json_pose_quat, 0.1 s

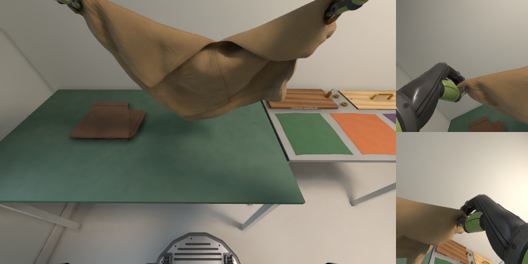R 468 -255 1255, 66 0 -75, 75 0 66, 3, tips 16 45 122, 21 65 125, 3 62 126, -13 57 122, -28 59 110. L 469 228 1270, 66 0 -75, -75 0 -66, 1, tips 18 -42 123, 22 -59 127, 4 -56 126, -13 -48 122, -28 -49 109. Base. Head 0 48. Camera 100 0 1313, 67 0 -74, 0 -100 0
{"right": {"position": [0.468, -0.255, 1.255], "rotation": [0.249, 0.662, 0.662, 0.247], "gripper": 0.003, "thumb": [0.016, 0.045, 0.122], "index": [0.021, 0.065, 0.125], "middle": [0.003, 0.062, 0.126], "ring": [-0.013, 0.057, 0.122], "little": [-0.028, 0.059, 0.110]}, "left": {"position": [0.469, 0.228, 1.270], "rotation": [0.249, -0.662, 0.661, -0.251], "gripper": 0.001, "thumb": [0.018, -0.042, 0.123], "index": [0.022, -0.059, 0.127], "middle": [0.004, -0.056, 0.126], "ring": [-0.013, -0.048, 0.122], "little": [-0.028, -0.049, 0.109]}, "base": [0.000, 0.000, 0.000], "head": [-0.001, 0.839]}

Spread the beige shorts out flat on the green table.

{"right": {"position": [0.454, -0.257, 1.233], "rotation": [0.227, 0.667, 0.672, 0.227], "gripper": 0.000, "thumb": [0.019, 0.069, 0.109], "index": [0.021, 0.049, 0.120], "middle": [0.004, 0.051, 0.121], "ring": [-0.013, 0.057, 0.121]}, "left": {"position": [0.455, 0.225, 1.256], "rotation": [0.234, -0.667, 0.669, -0.230], "gripper": 0.000, "thumb": [0.019, -0.067, 0.110], "index": [0.020, -0.037, 0.118], "middle": [0.005, -0.046, 0.122]}}
